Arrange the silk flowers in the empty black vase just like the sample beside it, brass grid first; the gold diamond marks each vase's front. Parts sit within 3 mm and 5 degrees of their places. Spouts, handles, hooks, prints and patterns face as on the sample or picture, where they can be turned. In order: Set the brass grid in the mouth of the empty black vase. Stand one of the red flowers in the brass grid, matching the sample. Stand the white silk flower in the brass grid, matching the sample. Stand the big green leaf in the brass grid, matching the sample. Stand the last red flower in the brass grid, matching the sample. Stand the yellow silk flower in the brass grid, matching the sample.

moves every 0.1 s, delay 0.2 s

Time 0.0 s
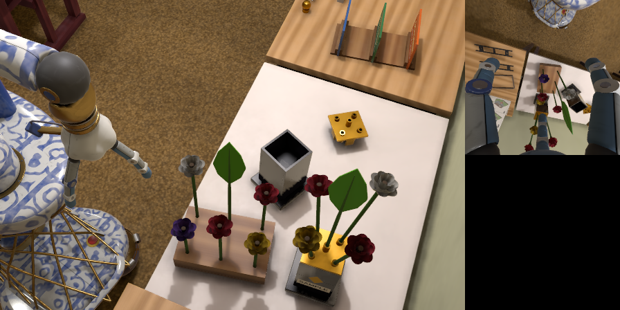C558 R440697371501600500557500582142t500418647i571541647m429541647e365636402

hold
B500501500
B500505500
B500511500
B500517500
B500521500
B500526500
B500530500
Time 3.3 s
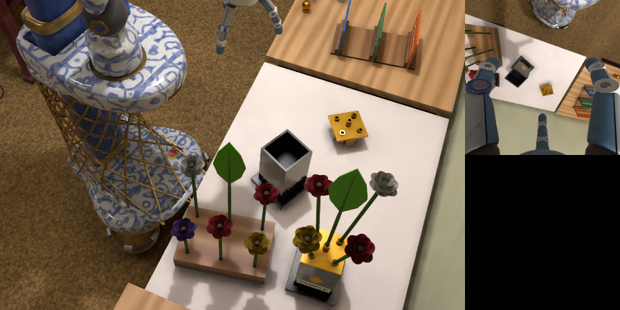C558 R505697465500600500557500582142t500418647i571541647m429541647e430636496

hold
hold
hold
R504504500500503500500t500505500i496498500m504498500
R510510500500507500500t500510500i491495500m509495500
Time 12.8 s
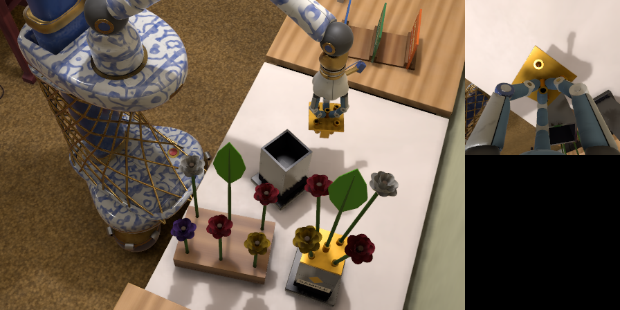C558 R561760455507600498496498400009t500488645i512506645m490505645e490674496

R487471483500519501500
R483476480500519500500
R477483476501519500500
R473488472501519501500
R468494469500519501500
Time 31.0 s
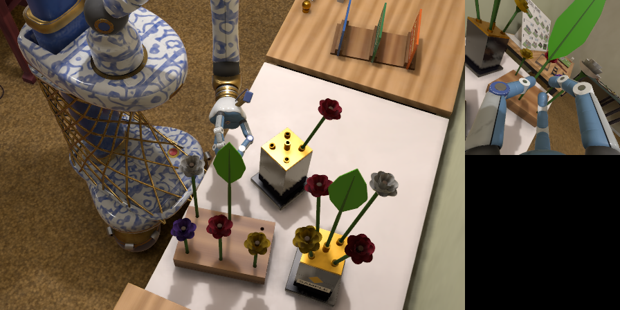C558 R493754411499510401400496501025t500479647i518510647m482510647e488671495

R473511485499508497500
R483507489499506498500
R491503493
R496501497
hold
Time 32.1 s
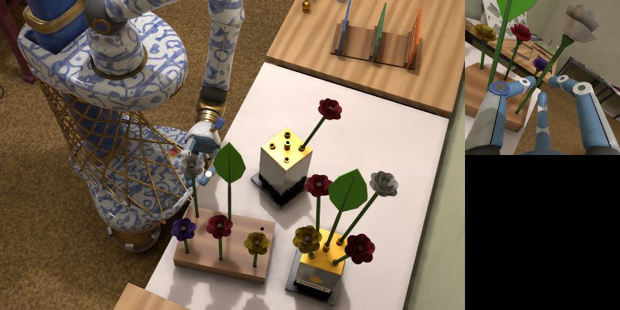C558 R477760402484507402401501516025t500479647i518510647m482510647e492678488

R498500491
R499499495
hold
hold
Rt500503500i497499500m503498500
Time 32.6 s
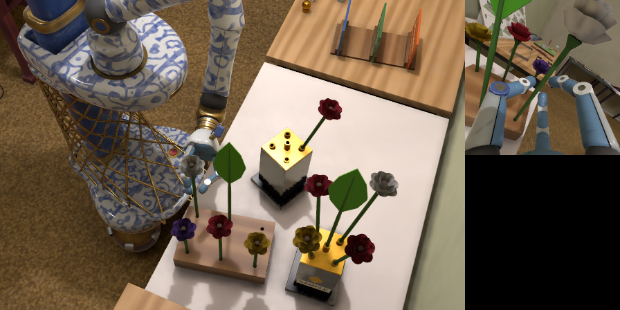C558 R477760397483507402401501517025t500479647i518510647m482510647e492680485

Rt500505500i496498500m504497500
Rt500505500i495497500m505497500
Rt500505500i495497500m505497500
Rt500505500i495497500m505497500
R500500500t500505500i495497500m505497500
Rt500502499i498499499m502499499
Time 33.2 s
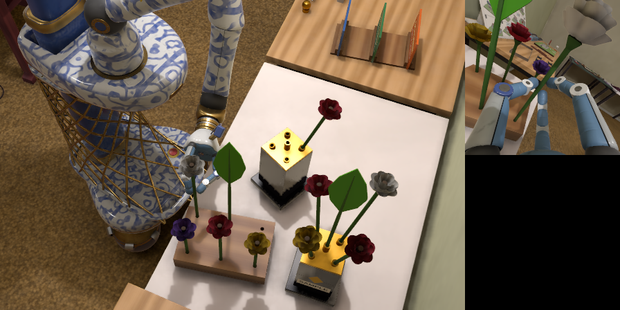C558 R477760397483507402401501517014t500485647i512507647m487507647e492680485

Rt500504497i495496496m505497496
Rt500507496i493495495m507495495
hold
Rm504496498
Ri496495497
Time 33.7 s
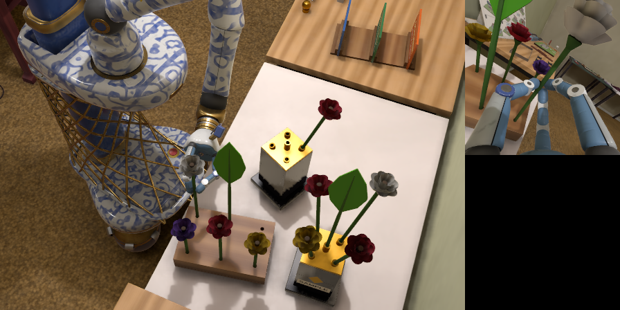C558 R477760397483507402401501517008t500486646i509506646m491506645e492680485

Ri497495498m502496499
R500499500
R500492501
R500482501
R500472501t500507497i498495498m502495498
R500465501
R503459505501499500500
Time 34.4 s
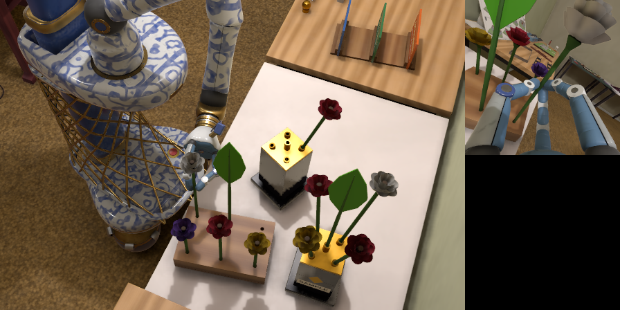C558 R477757397483507402401501517006t500486646i508506645m492506646e490676486

R506454509503498499500
R511453516505497498500
R515454521507495498500
R523458521508492497500
R530463518508489497500i499494498m501495498
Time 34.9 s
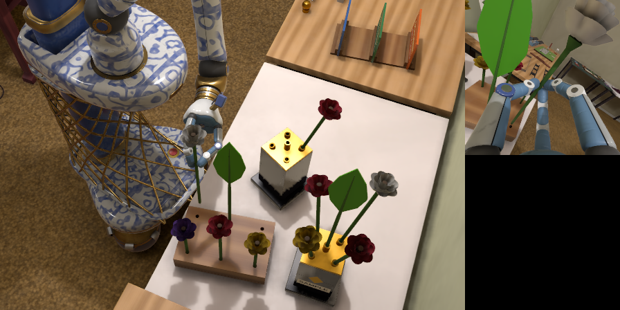C558 R480734401486513402401502514006t500486647i508505645m492505646e470653493

R539472511506486497500
R545480505505483497500
R548487500504482497500
R547492496503481497500
R547496493502481497500
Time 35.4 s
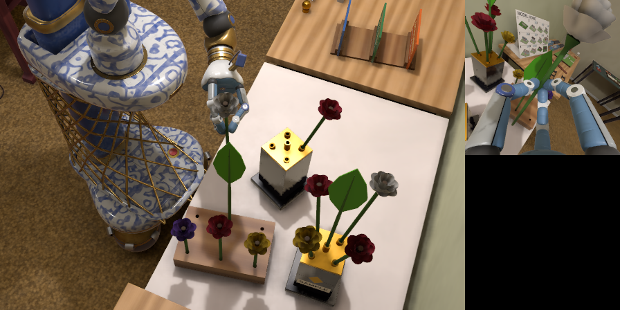C558 R499716410510526404401506492006t500486647i508504645m492505645e446640497

R546498493502481497500
R541500494502483498500
R532501495502487498500
R521503497501491498500t500508496i499496499m500496499
R511504499501494499500
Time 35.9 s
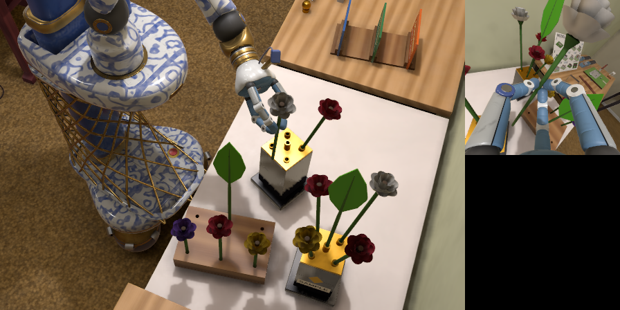C558 R524713407541529414409511460006t500486647i508504645m492505645e448641494

R505502499
R501501499
hold
hold
hold
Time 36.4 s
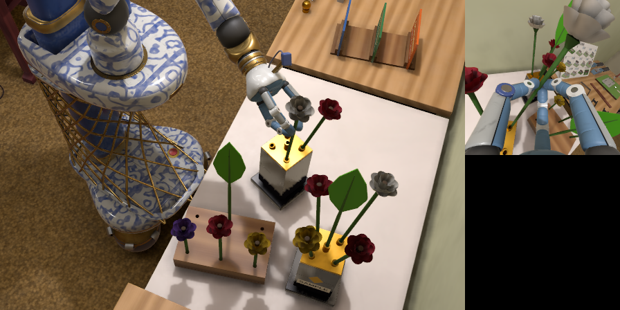C558 R531714407549529418413514452006t500486647i508505646m492505645e450642493

R500500501
R501501503
R501502503
R501504502
R501504500
R500504499
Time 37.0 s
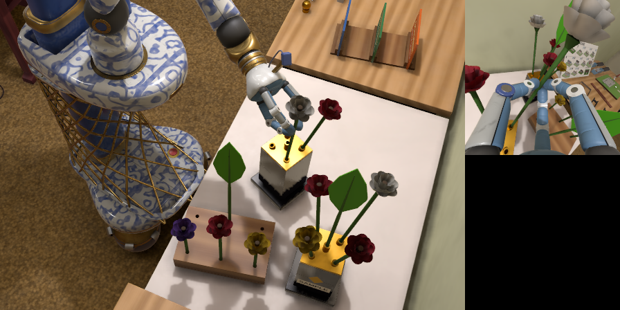C558 R531715408550529418413514452006t500486647i508505646m492505645e451642493

R500505500
R500505501
R500504501
hold
hold
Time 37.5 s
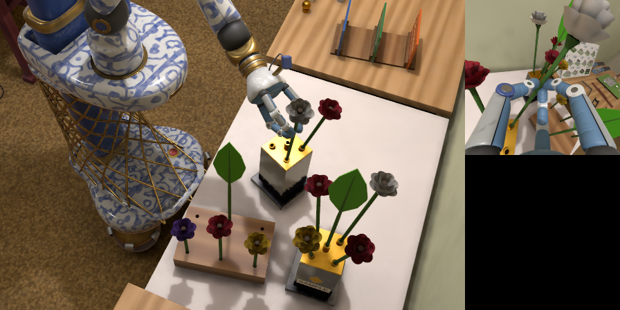C558 R531717408550529418413513452006t500486647i508505646m492505645e453643492

hold
R499506501500500499500
R498514502
R498520504500500499500
R499521505e515508501
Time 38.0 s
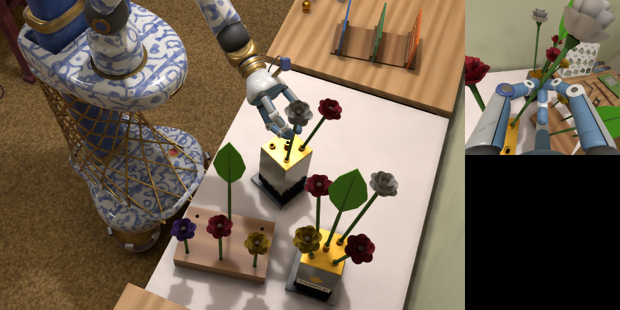C558 R531720408550529418413514452006t500486647i508505646m492505645e454643492

R500517504
R500510502
hold
R500501500t500506497m500497499
Rt500502499i500499500m500499500
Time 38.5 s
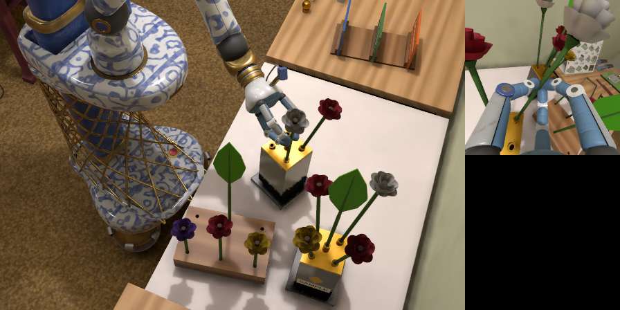C558 R531729410550529418413515452006t500486647i508505646m492505645e460646492

R500500500t500499500i501500500m499500500
Rt500499500i501501500m499501500
Rt500498500i502501500m498501500
Rt500498500i503501500m497501500
Rt500495499i507503500m494503500
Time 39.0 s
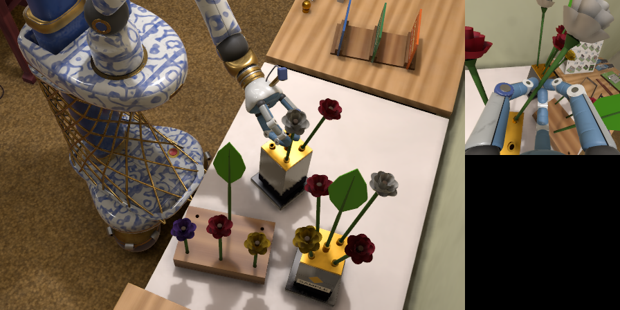C558 R531729410550529418413515452009t500484647i509506646m491506645e460647492

Ri507504501m493504501
Rt500497500i506504501m494504501
Rm496502501
Ri502501500
hold
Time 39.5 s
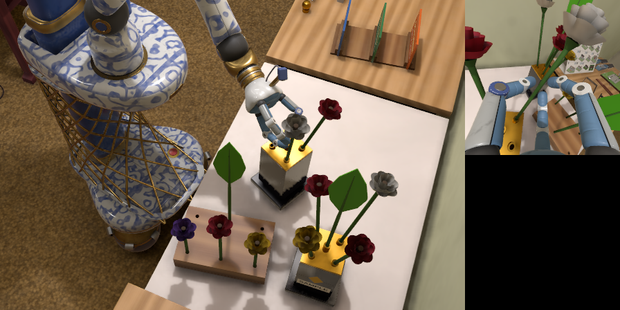C558 R531729410550529418413515452025t500479647i517510647m483510646e460647492

hold
R495499506m499501500
R491498511
R488501512499501499500
R486508508497502498500
R481520501493502497500
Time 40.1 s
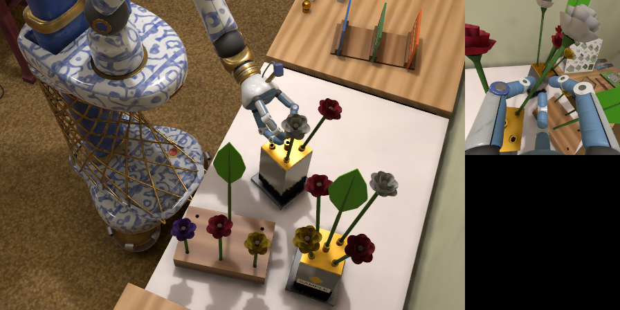C558 R528728413550528418413515452026t500478647i518510646m482510646e458645493

R476531494489503496500
R474539489487504495500
R473542486487504495500
R471542484488503496500
R469540483490502499500e542561479
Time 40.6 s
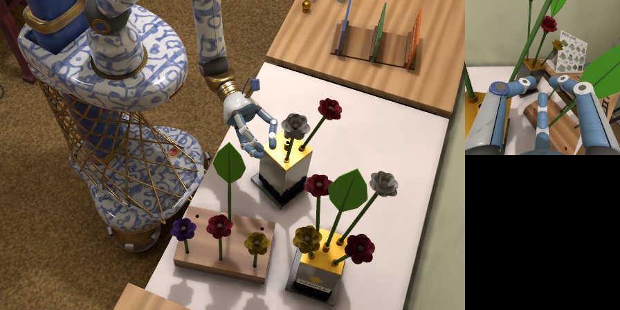C558 R516743411546511412412514455026t500478647i518510646m482511646e473656489

R469535482494500503500e527549479
R470528483498498506500e513535478
R471522483501498508500e505523480
R476517485503497509500
R485511488502498507500
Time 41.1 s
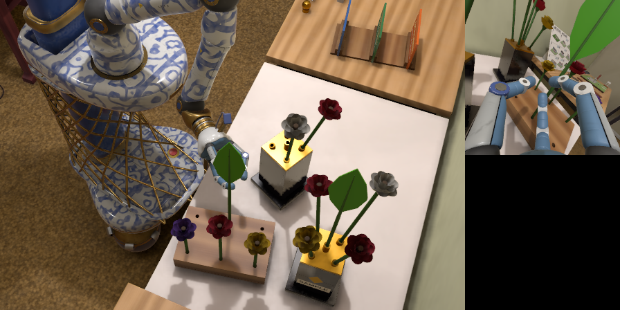C558 R499762401546502411412505454026t500478647i518510646m482511646e492684477

R492506492501499503500
R498502496
hold
hold
hold
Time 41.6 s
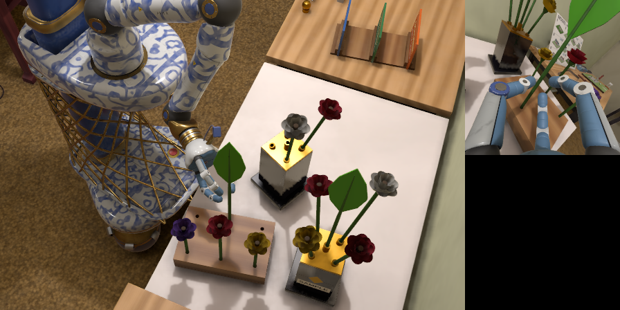C558 R494766396549507413413499451026t500479647i518510646m482511646e492689471

hold
R503499494500500501500
R506498489
R506499488
R505499491
hold
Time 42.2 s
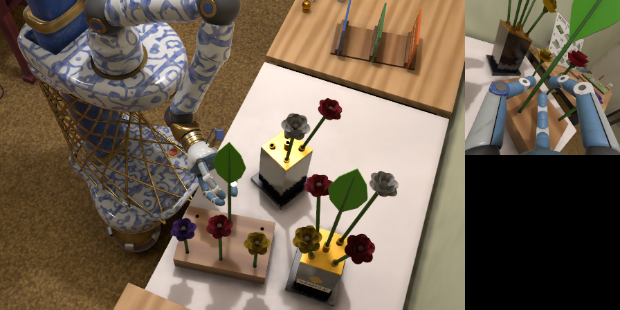C558 R496766392548508413413498451026t500479647i518510646m482511646e492688470

R501500499
R500500500
Rt500506499i496498500m503498500
hold
Rt500505500m503498500
Rt500504500i496498500m504498500
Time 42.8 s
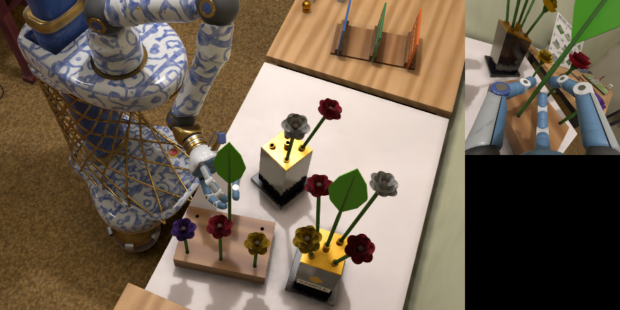C558 R497766391548508413413498451022t500481646i516509646m483510646e491688470

Rt500504500i496498500m504498500
Rt500505500i496498500m504498500
Rt500499500i500499500m504498500
Rt500499500i501500500m504497500
Rt500504498i496497497m503498498
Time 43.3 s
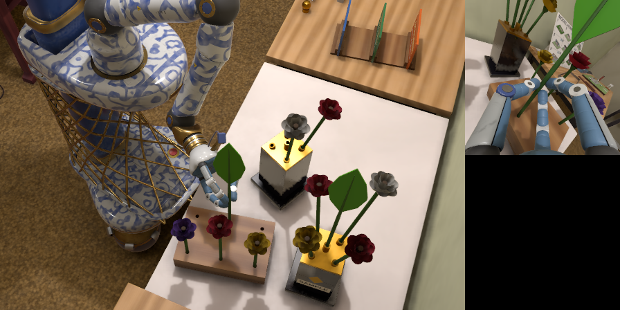C558 R497766391548508413413498451012t500487647i512508647m488508647e491688470

R500500500499500500500t500508497i491494496m506496496
Ri491495496
Ri494495497
Ri497496498m502497498
Rt500507497i499496498
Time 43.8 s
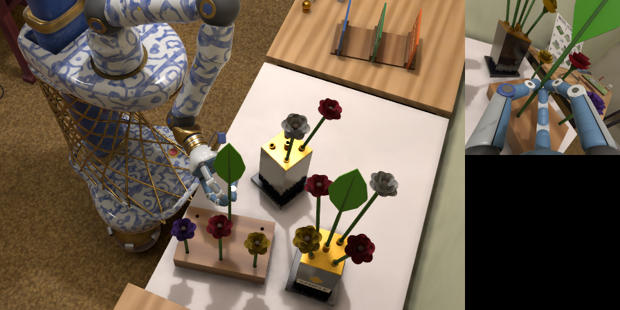C558 R497766391548507413413498451005t500487647i508506645m492506644e492688470

Rt500506497i496496497m503497498
R500495500
R500487500
R500477501
R500468501e488468514
R500461501501499500500e482461517
R501456501501498501500
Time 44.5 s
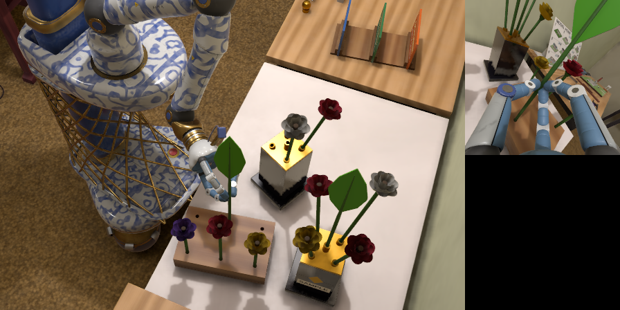C558 R497758392548507413413498451005t500488646i507506645m493506644e490682472

R504458500502495502500
R508466499504491502500
R513471503505487502500
R519472512504484502500
R525471521503482501500
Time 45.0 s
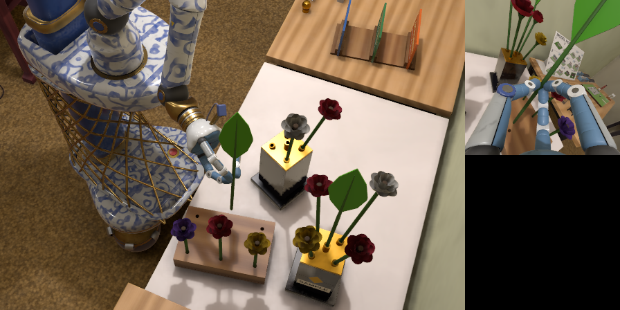C558 R500738392557513419418498442005t500488646i507506645m493506644e475660479

R530471527502481500500e468477513
R532471530501481499500e471481513
R533472532500481499500e473485511
R533474533500481498500e477488508
R534476534500481498500e483492506
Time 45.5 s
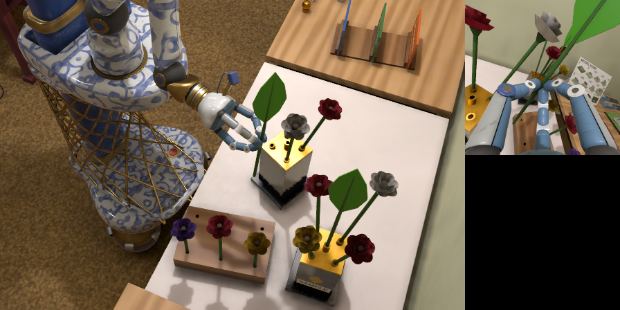C558 R515722406580516443442500419005t500488646i507506645m493506644e456645485

R531483531500482498500e493496504
R526492526500485498500
R518501517500490498500
R509506508500495499500
R503506503
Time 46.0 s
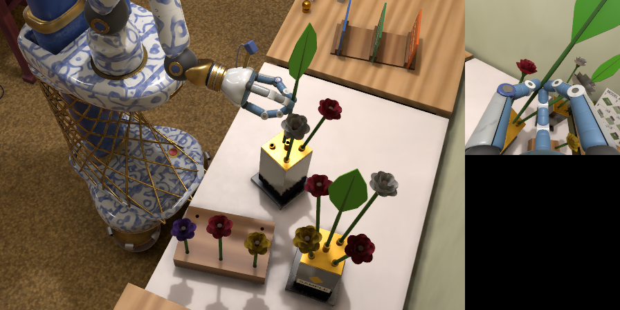C558 R532713424595513470470500405005t500488646i507506645m493506644e450642488

R501503501
hold
R500500500
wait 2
R500501500
R500503501
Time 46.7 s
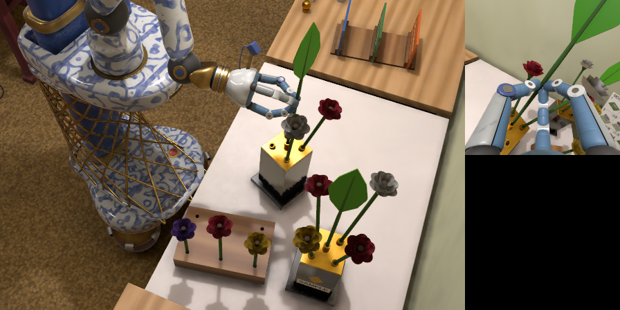C558 R533715424595513472471501404005t500488646i507506645m493506644e452643488

R500504502
R500504501
R501504500
R501504499
R501504499
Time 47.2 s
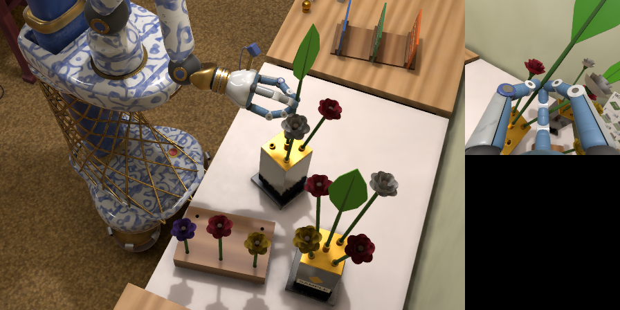C558 R533717425595513472471501404005t500488646i507506645m493506644e454644487

R501505499
R500504500
R500502500
hold
hold
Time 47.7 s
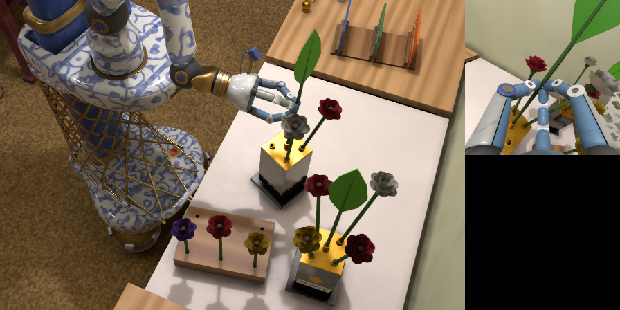C558 R533719425595513472471501404005t500488646i507506645m493506644e456645486

R498505501500498499500
R496512502499497498500
R496519501499498498500
R498522501
R499523500500500499500e524518491
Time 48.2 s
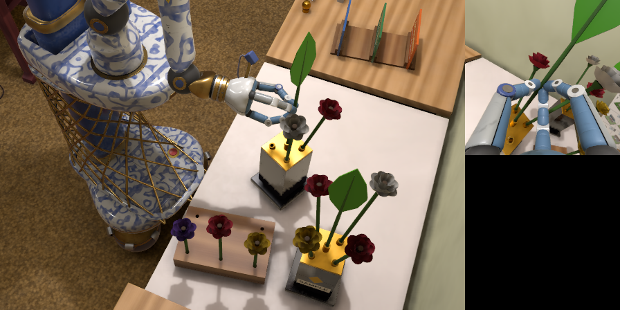C558 R532723425596511474474500403005t500488646i507506645m493506644e459647484

R500521500e522517493
R500515500
R500509500
R500504500
R500501500i497496498m502497498
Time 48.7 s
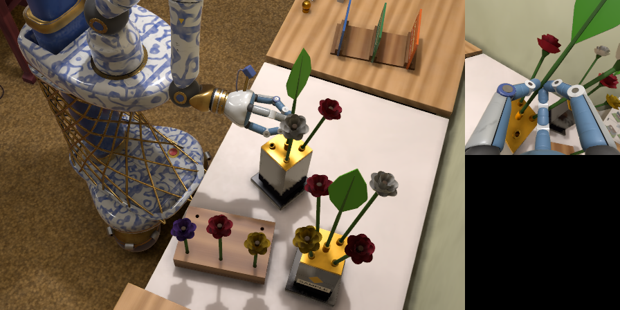C558 R532733425596510474474501403005t500488646i507506645m493506644e470655480

Rt500502498i500498499m499499499
Rt500496499i506501501m494502501
Rt500492500i511504502m490504502
Rt500492501i511504502m490504503
hold
hold
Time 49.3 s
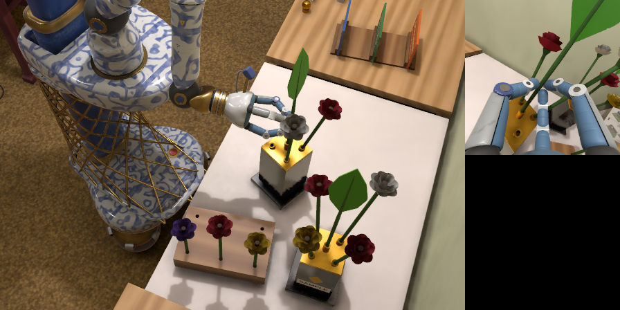C558 R532734425596510474474501403013t500484646i511507645m488507645e471656479

Ri501501500
hold
Rt500501500
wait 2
R500500500499500500500
hold
R500500501498500500500
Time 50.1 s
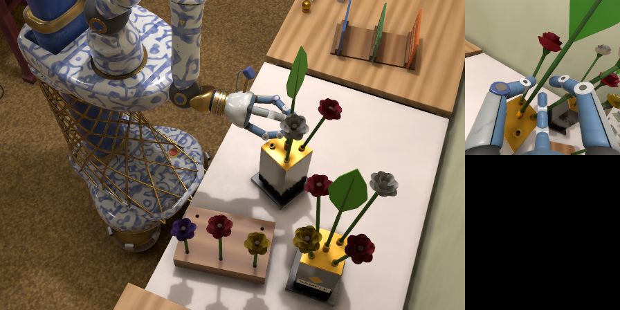C558 R532734425596510474474501403026t500479647i518511646m482510647e471656479

Rt500503500i498499500m503498500
Rt500506500i496498500m505497500
hold
Rt500506500i496497500m505497500
Rt500506500i496497500m505497500
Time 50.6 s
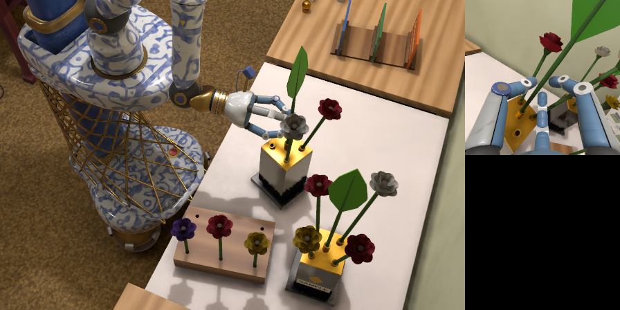C558 R532734425596509474474498403019t500483647i516510647m485509647e471657479

Rt500504499i496497500m505497499
Rt500500499i495497500m501500499
Ri495497500
Ri494496499
Ri494496499
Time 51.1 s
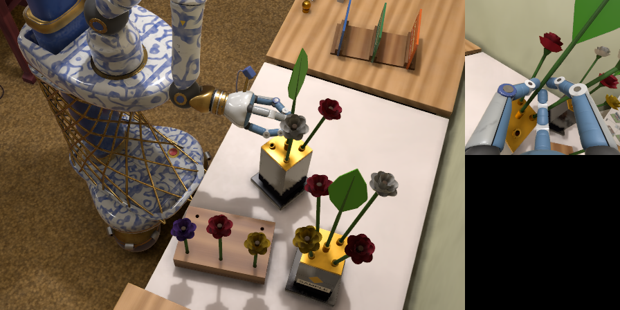C558 R532734425596509474474498403012t500486647i513508647m488507647e471657479

Rt500504498i496497497m503498498
Rt500508496i494495495m507495496
Ri494495495m508495496
Rt500507497m505496497
Rm503496498
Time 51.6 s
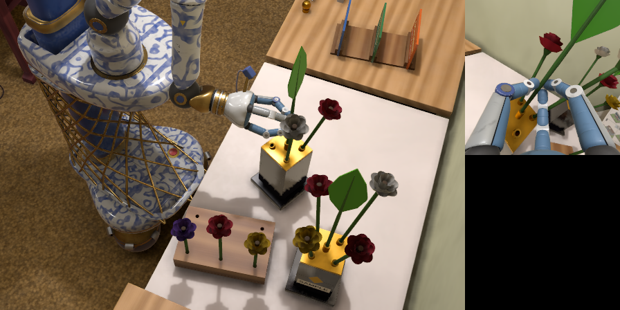C558 R532734425596509474474498403008t500486646i508506647m490506645e471657479

Ri496494497
Rm502496499
hold
R500500499500502500500
R500500499500504500500
R501500500500505500500i497494497m502496498
R501500500500506500500
R501501500500507500500
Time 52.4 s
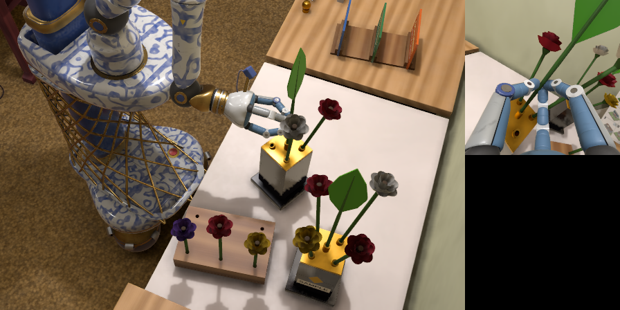C558 R532734425595509471471499404006t500486646i507506646m492505645e471656480

R501501499500507500500
R501501500500505500500
R500501500500503500500i497493497
hold
hold
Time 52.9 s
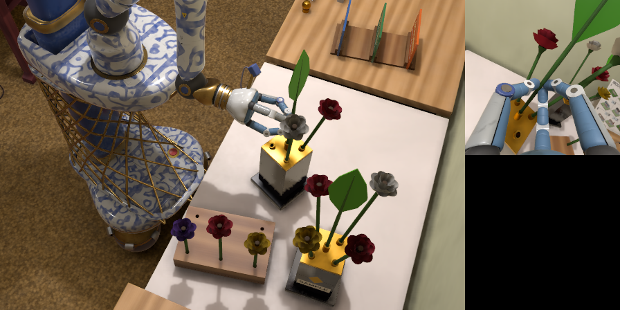C558 R533734425592509461461499408005t500486646i508505646m492505645e471655484

hold
R500501500500503501500
R500501500500506501500i497494498m501496499
R501500501500507500500
R501500501500507500500
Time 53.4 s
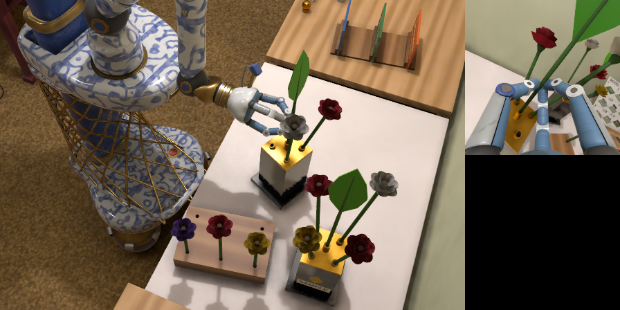C558 R532734425590509457457499410005t500486646i508505646m493505645e471655484

R500501501500506500500
R500501500500504500500
R500501500
R500500500500501500500m500495499
hold
